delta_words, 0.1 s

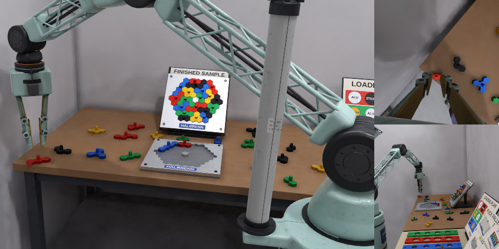R -489 527 1257, 0 100 0, 90 0 44, 26. Base. Camera 609, 2 34 94, 100 -5 0

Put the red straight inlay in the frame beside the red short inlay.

R right 1 down 6 near 3 tipaway 0 B500500500
